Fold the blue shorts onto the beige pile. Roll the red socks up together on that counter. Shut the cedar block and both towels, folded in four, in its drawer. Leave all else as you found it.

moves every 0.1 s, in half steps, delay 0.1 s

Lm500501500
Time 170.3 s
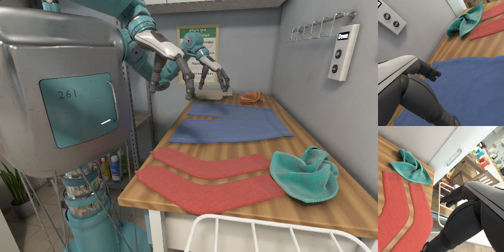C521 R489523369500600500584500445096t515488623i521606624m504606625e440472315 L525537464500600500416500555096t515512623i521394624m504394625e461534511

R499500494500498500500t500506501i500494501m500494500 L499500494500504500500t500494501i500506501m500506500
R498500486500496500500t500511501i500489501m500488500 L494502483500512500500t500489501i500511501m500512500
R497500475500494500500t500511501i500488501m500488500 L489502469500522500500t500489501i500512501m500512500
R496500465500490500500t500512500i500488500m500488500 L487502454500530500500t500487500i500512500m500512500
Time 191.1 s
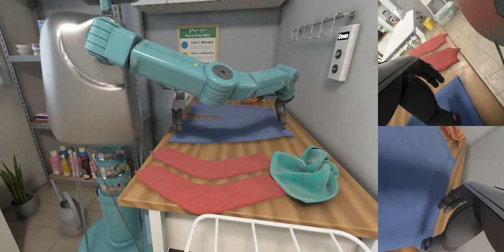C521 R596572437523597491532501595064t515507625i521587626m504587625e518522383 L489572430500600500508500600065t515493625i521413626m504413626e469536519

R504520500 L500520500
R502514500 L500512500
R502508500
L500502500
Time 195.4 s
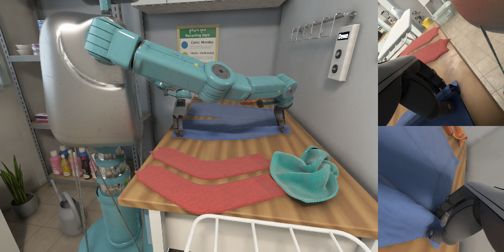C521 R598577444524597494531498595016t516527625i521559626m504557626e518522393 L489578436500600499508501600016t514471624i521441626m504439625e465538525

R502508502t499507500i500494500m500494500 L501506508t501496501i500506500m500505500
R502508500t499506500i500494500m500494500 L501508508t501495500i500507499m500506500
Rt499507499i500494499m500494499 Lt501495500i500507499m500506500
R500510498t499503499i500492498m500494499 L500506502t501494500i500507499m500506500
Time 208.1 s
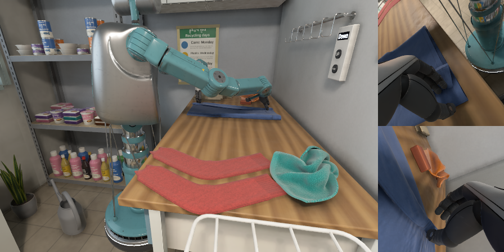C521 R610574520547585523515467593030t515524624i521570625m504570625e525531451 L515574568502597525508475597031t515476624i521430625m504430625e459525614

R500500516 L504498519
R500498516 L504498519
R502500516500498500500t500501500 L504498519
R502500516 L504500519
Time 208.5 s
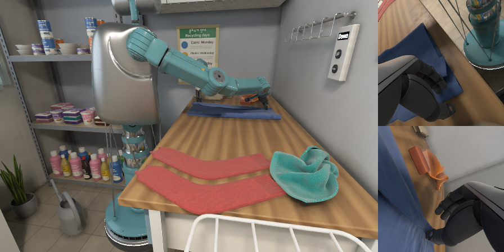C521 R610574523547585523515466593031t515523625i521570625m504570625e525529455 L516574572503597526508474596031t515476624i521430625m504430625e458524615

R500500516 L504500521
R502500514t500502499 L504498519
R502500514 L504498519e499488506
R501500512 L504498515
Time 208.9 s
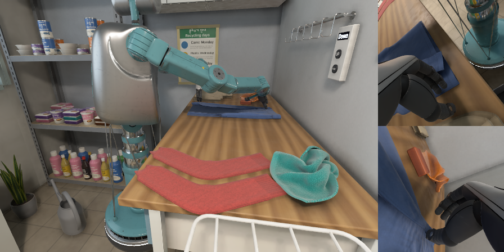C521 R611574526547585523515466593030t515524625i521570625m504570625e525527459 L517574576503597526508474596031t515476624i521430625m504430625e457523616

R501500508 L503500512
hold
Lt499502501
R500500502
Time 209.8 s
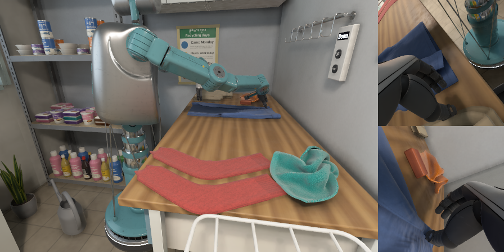C521 R610570527546586521517469593046t515516624i521577626m504577625e526526458 L518570576501598522508478597048t515486625i521423625m504423626e458521616

R488452485493508511500t500498500 L506450479486498502500t500501500
R482450482492508513500t500501500 L511448477488496501500t501498500
R480456480492508513500e513484457 L513452477492494501500t500497500
R477458475492508513500e511484457 L517456476494494501500t500498500
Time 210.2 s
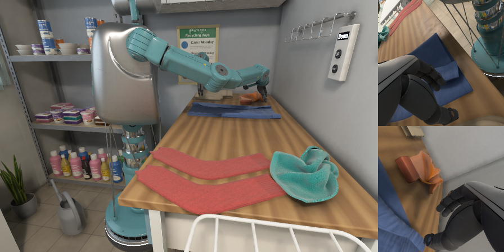C521 R607561523540591514524475594047t515515624i521578625m504578625e528524449 L519560572500599515505485599048t515485625i521422625m504423625e460519616

R473458471492508513500 L521458474492494499500
R467460468492508513500 L523458476492494499500
R464462466492508513500 L527460477494494501500
R460466463492508513500 L531464475494494501500
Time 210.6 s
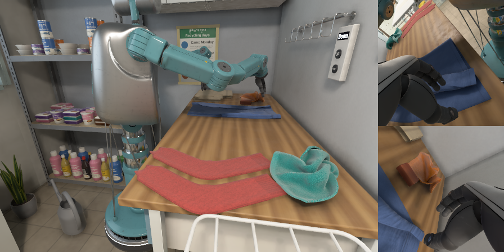C521 R600552516532594506532483593047t515516624i521578625m504578625e529522440 L524551567500600510501490600047t515484625i521422625m504423625e465516613

R456468461492508513500 L535466474492494499500
R453472456490508513500 L537468476492494499500
R449474454490508513500 L539472476494494499500
R445480450492508513500 L543476475494494499500
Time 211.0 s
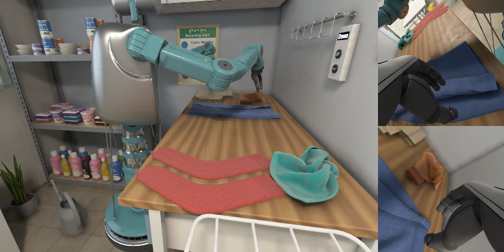C521 R590546507524597498539492592047t515516624i521578625m504578625e529520430 L532545561499600504497496600047t515484625i521422625m504423625e472513608

R443486449493508511500 L545480477494494499500
R451490456495506509500 L540486480494494499500
R463494468495504509500 L530492487496496500500
R480498484 L517496494
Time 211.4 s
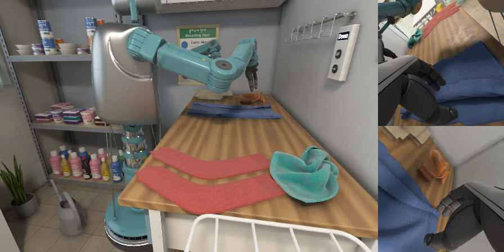C521 R579544497517598493543499590047t515516624i521578625m504578625e526520421 L540541557499600500493500600047t515484625i521422625m504423625e478511602

R492500495
L500500500
hold
R500502502t500503500i500497500m500497500 L498502498t500497500i500502500m500503500
R498510514506496499500t500505500i500495500m500495500 L494512481506500499500t500495500i500505500m500505500
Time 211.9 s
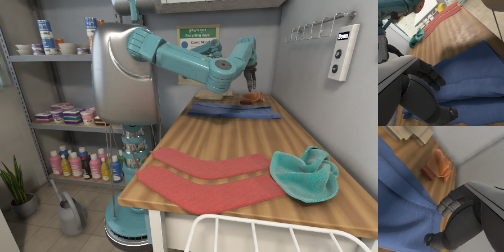C521 R578544496516598492543500590047t515516624i521578625m504578625e526520420 L541541557499600500493500600047t515484625i521422625m504423625e478511601

R495520530512492497500t500505500m500495500 L490524461512502499500t500495500m500505500
R489532543519488496500t500505500i500495500m500495500 L485538438520504500500t500495500i500505500m500505500e515502477
R488542553523486493500t500504500i500496500m500496500 L482546426526506501500t500496500i500504500
R488546553525484493500i500498500m500499500 L480550425528506499500t501491498i500505499m500503499
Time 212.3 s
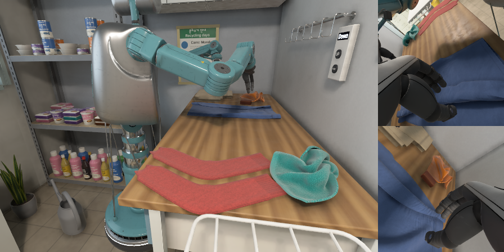C521 R576549504518598503537490592035t515521624i521572625m504572625e524526421 L539547547499599511495489599036t515479625i521428625m504429625e481512597

R489546547525484493500t501513497i500492498m500495498 L483550434528506499500t500498500i500501500m500501500
R492544539527484493500t500503500i500498500m500499500 L486548446528506499500t500493498i500504499m500503499
R495544530525484493500t501511498i500493499m500495499 L491546459528506499500t501487497i500508499m500506499
R498546518519488494500t499495501i500503501m500502501 L495546473522504500500t500502500i500500501m500499500
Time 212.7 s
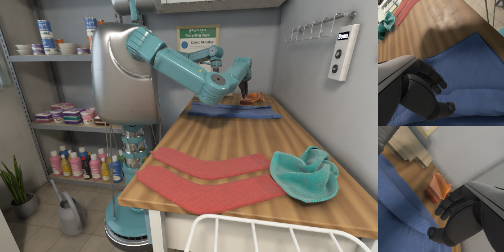C521 R574558514522595524525471592024t516529623i521567625m504568625e519534422 L536558535501595532499468595026t515472624i521432625m504431625e486513587

R501546512513492495500 L498546486514502502500i500497501m500498501
R501546508t499493501 L497548494
R501544506502498500500m500501500 L498546498
R501538506 L500538498
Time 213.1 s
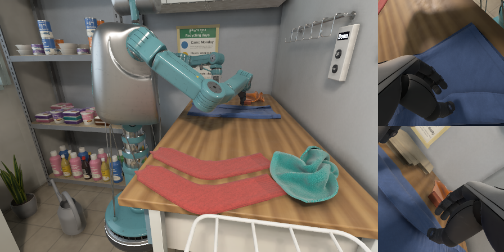C521 R575568517523592533520463591029t515525624i521569625m504570625e517539424 L535568532500591541501459591029t515475624i521431625m504431625e487516583

R501528506 L500528500
R501520510 L501518506
R501514512 L503512512
R502508516 L506508517
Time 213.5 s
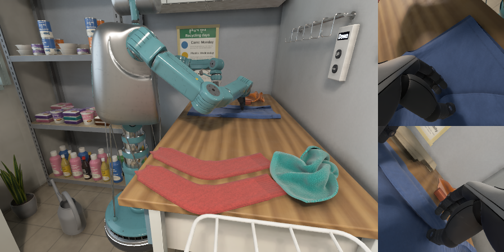C521 R575574519522592533519463591030t515524624i521569625m504570625e516540426 L535573533500591541501459591030t515476624i521430625m504431626e486519583

R504504519 L508504521
R506502519 L507502523
R506500519 L508500521
R504498521 L508500521
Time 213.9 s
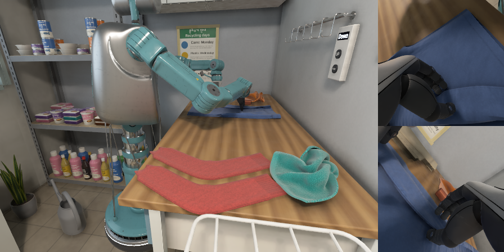C521 R576575523522592533520463591030t515524624i521569625m504570625e517541430 L537574537500591540501460591030t515476624i521430625m504431626e485519584

R504500521 L507500523
R503500523 L507500523
R505500525 L509500525
R507500525 L511500525
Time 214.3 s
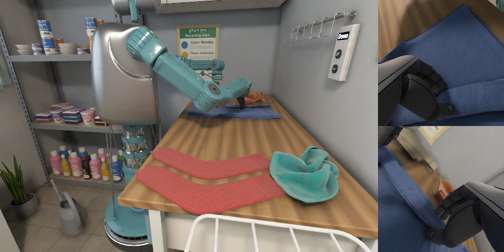C521 R576574527522592533520463591030t515524624i521569625m504570625e518540435 L538574542500591540501460591030t515476624i521430625m504431626e484518586

R507500525 L511500525
R505500527 L509500525
R505500527 L509500527
R505500523 L509500523
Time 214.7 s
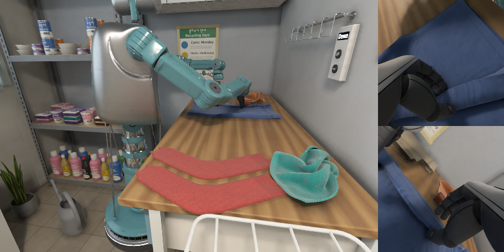C521 R578574533522592533520463591030t515524624i521569625m504570625e519540441 L540574548500591540501460591030t515476624i521430625m504431626e484518588

R506500515 L508500517
R503500508 L503500508
hold
hold
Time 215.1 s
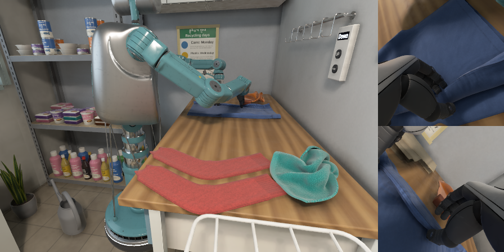C521 R579574536522592533520463591030t515524624i521569625m504570625e520539443 L542574551500591540501460591030t515476624i521430625m504431626e484517588

hold
hold
R502500504 L502500504
R503500510 L505500511
R504500517 L508500517
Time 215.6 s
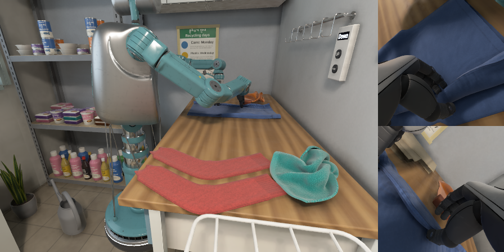C521 R579574537522592533520463591030t515524624i521569625m504570625e520539444 L542574552501591540501460591030t515476624i521430625m504431626e484517588

R504500519 L508500521
R504500521 L507500523
R506500521 L509500523
R506500521 L509500523
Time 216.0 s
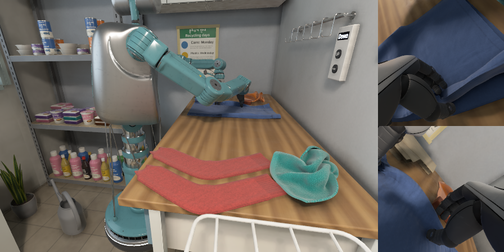C521 R580574541522592533520463591030t515524624i521569625m504570625e520538449 L544574556500592540501460592030t515476624i521430625m504431626e484517589

R506500519 L507498523e501490508
R504500519500502500500 L507498523
R504498519 L507500523
R506494521 L507498523
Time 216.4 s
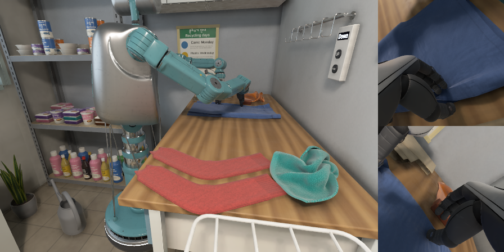C521 R581574545522592532520463591030t515524624i521569625m504570625e521537453 L545574561500591540501460591030t515476624i521430625m504431626e484515590

R506492519 L507496523
R504490519 L506492521
R504486515 L506488519
R503480510e508484505 L506482515
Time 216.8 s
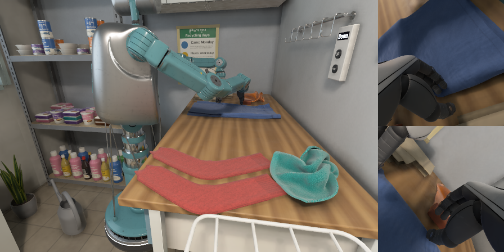C521 R582572549522592532520463591030t515524624i521569625m504570625e522535457 L547572566500591540501460591030t515476624i521430625m504431626e484514591

R501474506 L505476513
R502464502 L503468510
R500458502 L503462508
R500460500498502502500 L504462504498498500500
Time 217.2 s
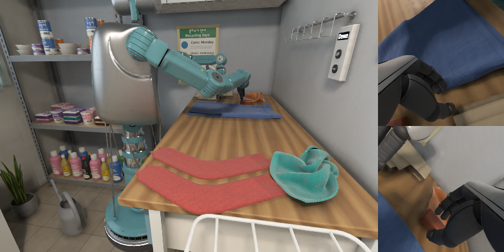C521 R582565550522592532520463591030t515524624i521569625m504570625e524532456 L547565568501591540501460591030t515476624i521430625m504431626e484511592

R500464498498504504500 L504466502494498499500
R499470494495506506500 L504470502492496499500
R495472487491508507500 L502472502490496499500
R492472479491508509500 L502474500488496499500
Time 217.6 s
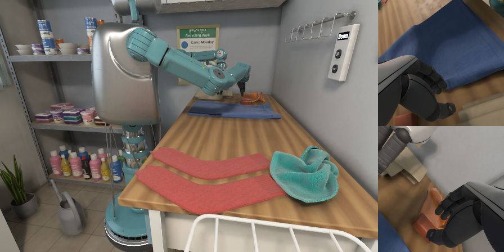C521 R582558548520594528525468591030t515524624i521569625m504570625e526529455 L548559568500594535498465594030t515476624i521430625m504431626e484508594

R491474471491508509500 L502474500486496500500
R488474464491508509500 L504474500488494501500
R487474458491508509500 L504476500488494499500
R483476452491508509500 L502478498488494499500
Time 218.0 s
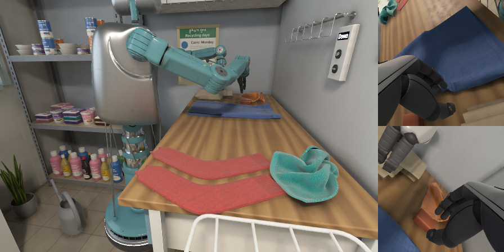C521 R579553540516597520533475591030t515524624i521569625m504570625e527526449 L549553568500596526494474596030t515476624i521430625m504431626e483507595

R482478444491508509500 L502478498488496499500
R479480437491508509500 L502478496488496499500
R476480431491508509500 L502480496488494501500
R474482425491508509500 L503482494486494500500
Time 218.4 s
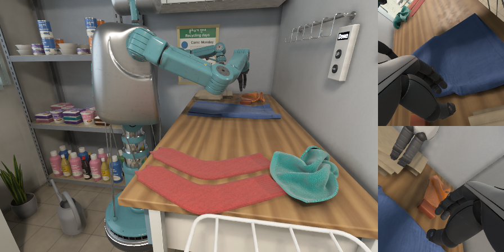C521 R574548527511599513540484590030t515524624i521569625m504570625e528525438 L549549567499598517491483598030t515476624i521430625m504431626e483507596

R473484420491508509500 L503482494488494499500
R471486414491508509500e490486426 L503484492488496499500
R468486408491508509500 L501486492488496499500
R467490402491508509500 L501488490488494499500
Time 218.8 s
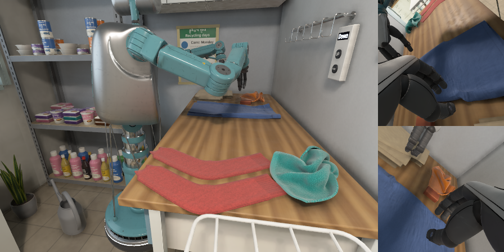C521 R568545508506600506546492588030t515524624i521569625m504570625e526523423 L550545565500600508487492599030t515476624i521430625m504431626e482507597

R467492402491508509500 L501488488488494501500
R473496416491506509500 L501492490490496501500
R481498439493504507500 L501496492492498499500
R489498469498502504500
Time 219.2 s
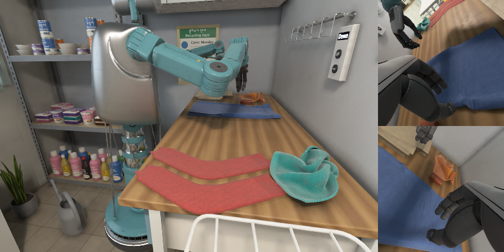C521 R562544490501600500551499586030t515524624i521569625m504570625e521521409 L550543563500600501484499599030t515476624i521430625m504431626e481508598

R495498489
hold
hold
B500500499
B505507493
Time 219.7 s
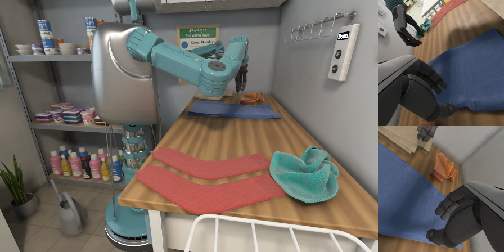C521 R561543489500600500551500586030t515524624i521569625m504570625e520520407 L550544563500600500484500599030t515476624i521430625m504431626e481508598

L500500498 B514520483
B522530474
B524532472
B519525478
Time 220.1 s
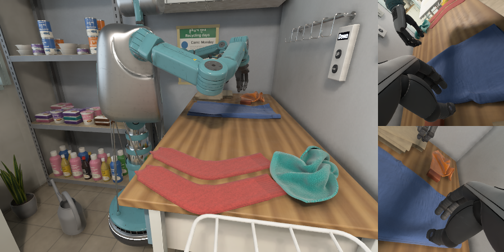C521 R565544493500600500557500582030t515524624i521569625m504570625e518520414 L559544567500600500490500600030t515476624i521430625m504431626e493508607

B509512489
hold
hold
hold
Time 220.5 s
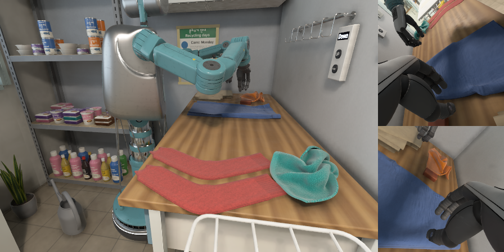C521 R566543493500600500558500581030t515524624i521569625m504570625e517520416 L561543567500600500493500600030t515476624i521430625m504431626e496508609

R502502502
hold
hold
R498504500500506500500t500498500i500502500m500502500 L500504496500492500500t500502501i500498500m500498500
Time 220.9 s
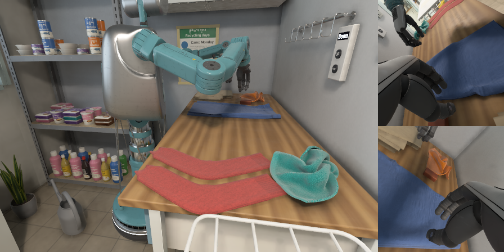C521 R566544493500600500558500581030t515524624i521569625m504570625e517520416 L561543567500600500492500600030t515476624i521430625m504431626e496508609

R496508502500514500500t500492500i500508500m500507500 L501508492500484500500t500508501i500493500m500492500
R492512501500522500500t500487500i500513500m500513500 L502512486500476500500t500513500i500487500m500487500
R490514501500528500500t500484500i500516500m500516500 L504516484500470500500t500516500i500484500m500484500
R490516501500530500500 L504518482500466500500
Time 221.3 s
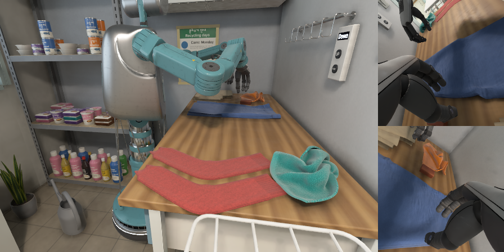C521 R565546494500600500570500572053t515513624i521581625m504581625e516522415 L562546565500600501476499597053t515487625i521419625m504419626e494511611

R490518501500530500500 L504518482498464500500
R490518503500530500500 L504516482498464500500
R490518503500530500500 L502516482500464500500
R490518501500530500500 L504518482500466500500
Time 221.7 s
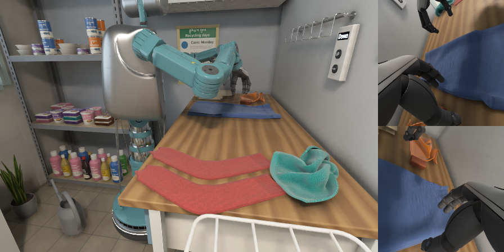C521 R562550494500600501584500554066t515506624i521587625m504588625e515525416 L562550561500600500451500587066t515494625i521413625m504412626e491515614

R490518501500530500500 L504518482500466500500
R490518501500530500500 L504518480500464500500
R490518501498530500500 L504516480500464500500
R490516501498530500500 L504518482498466500500e498504502
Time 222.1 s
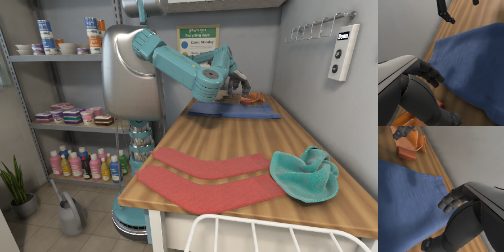C521 R560554494500600500594500534066t515506624i521587625m504588625e515528419 L563553557500600501430499572067t515494625i521412625m504412626e490517614

R492516503500530500500 L504518482498466500500e498504500
R492518503500530500500 L502518482500464500500
R490518503500530500500 L502516480500464500500
R490518501500530500500 L504516482500464500500
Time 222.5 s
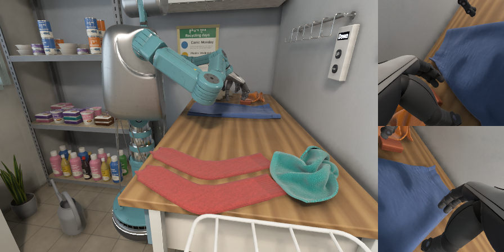C521 R558557495500600500599500512066t515506624i521587625m504588625e516532424 L564557553500600500414500551067t515494625i521412625m504412626e490519613

R490518501498530500500 L504518482500464500500
R490518501498530502500 L504518482500466500500
R490518501500528500500 L504516482500466500500
R492514501500524500500 L502514484500472500500
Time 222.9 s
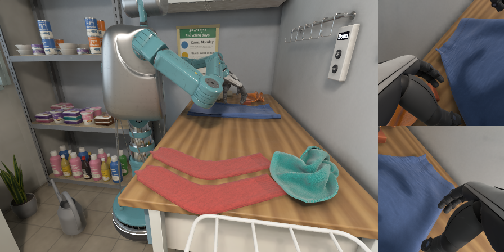C521 R556561495500600500599500490066t515506624i521587625m504588625e516536429 L565561550500600500404500528067t515494625i521412625m504412626e491522609

R494510501500518500500 L501510488500480498500
L501506494500490498500
L500502500
hold
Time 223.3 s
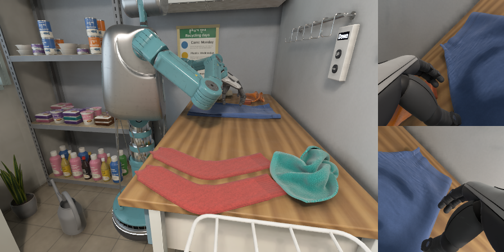C521 R555562495500600500598500482066t515506624i521587625m504588625e516538431 L565562548500600500402500518067t515494625i521412625m504412626e492523606

hold
R500510502 L500510496
R500522504e498502498 L499522492500500502500
R500534504 L497534490
R502538504 L497538490
R500536504 L499536492
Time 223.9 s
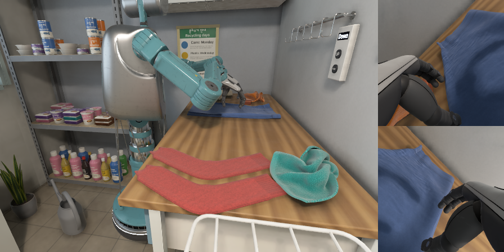C521 R555568495500600500598500482066t515506624i521587625m504588625e514539431 L565567547499600500402499518067t515494625i521412625m504412626e491526605

R500530502500502500500 L498532496
R500526500 L500526500
R500522500 L500522500
R500514500 L500516500
